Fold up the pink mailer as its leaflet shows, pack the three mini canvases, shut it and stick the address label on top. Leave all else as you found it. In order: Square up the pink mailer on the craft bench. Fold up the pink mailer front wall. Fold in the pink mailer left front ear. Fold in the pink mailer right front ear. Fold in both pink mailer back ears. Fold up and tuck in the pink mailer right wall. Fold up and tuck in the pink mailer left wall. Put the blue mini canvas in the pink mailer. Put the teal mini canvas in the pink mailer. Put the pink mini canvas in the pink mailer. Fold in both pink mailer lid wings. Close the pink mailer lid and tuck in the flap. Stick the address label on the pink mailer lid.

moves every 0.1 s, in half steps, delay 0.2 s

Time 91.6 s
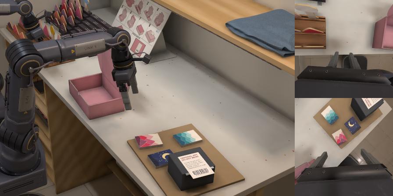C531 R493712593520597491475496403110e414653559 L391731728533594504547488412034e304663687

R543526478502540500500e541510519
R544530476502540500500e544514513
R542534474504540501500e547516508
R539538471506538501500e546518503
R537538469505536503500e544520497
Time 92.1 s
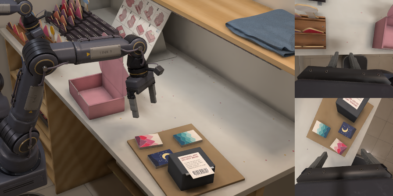C531 R504719589516598486445497416110e422655563 L391731728533594504547488412034e304663688

R535538468505536503500e544522493
R531538468505534503500e539522488
R528536465506532501500e534522484
R523534466506530501500e530520484
R518528471506526501500e524518482
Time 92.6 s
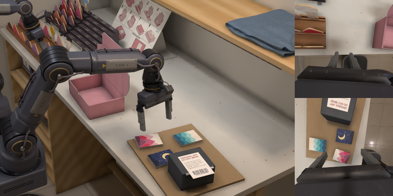C531 R513729581509599487421498438110e434661562 L391731728533594504547488412034e304663688

R515524475506520501500e522516484
R511518478506516501500e515514487
R507514485504512501500e512510490
R504506489502508500500e507508493
R501502494
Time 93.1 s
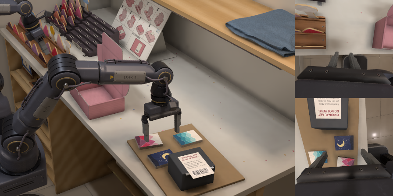C531 R518736574505599490411500455110e440665558 L391731728533594504547488412034e304663687

hold
R498498500500500500500
R498498500
hold
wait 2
R498496500
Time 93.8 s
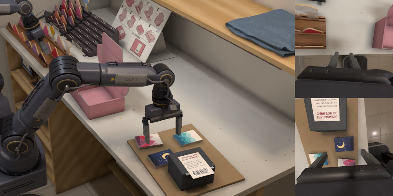C531 R518737573504599491410500457110e441666557 L391731728533594504547488412034e304664687

hold
hold
hold
R500528492
R501556484
R501570484
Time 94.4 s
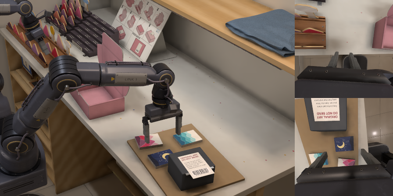C531 R518738573504599491410500457110e441666557 L391731728533594504547488412034e304664688

R500560488
R499548494
R501540494
R501536496
R501530496500500500497
